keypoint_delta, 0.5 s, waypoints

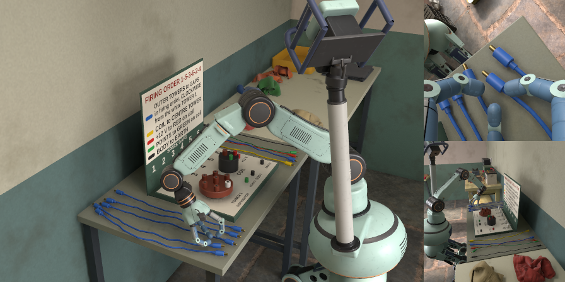R 10 1017 1234, 53 82 -21, -83 55 3, 28, tips 0 -22 133, 19 11 133, -19 11 133. Base. Camera 1048, 0 47 89, 100 0 0

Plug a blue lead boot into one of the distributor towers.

R500502453496507553529489545t500503499i497499500m503498500 B500500500
